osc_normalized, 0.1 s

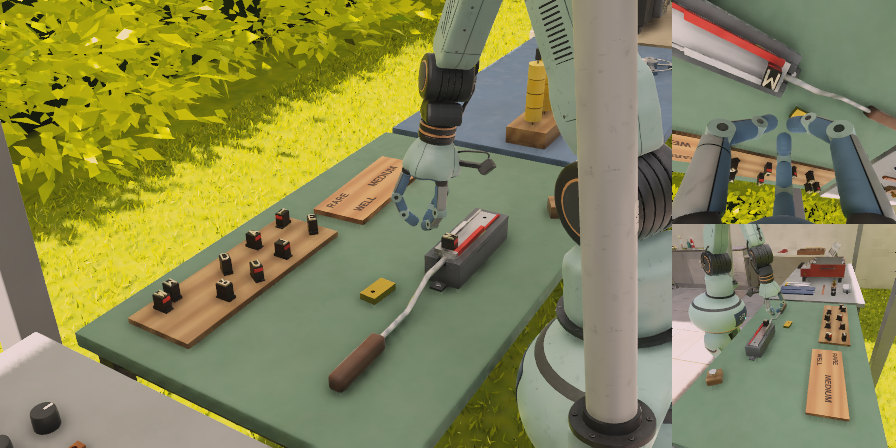R 326 -135 117, 10 12 -99, 7 99 12, 13, tips 0 -17 143, 11 6 141, -12 7 141. Base. Camera -229 879 745, 52 -71 -48, -82 -56 -5

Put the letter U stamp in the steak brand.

[0.078, 0.052, 0.011, -0.052, -0.093, -0.074, 0.57, 0.000, -0.036, 0.017, 0.050, 0.030, 0.024, -0.043, 0.027, 0.024, 0.000, 0.000, 0.000]
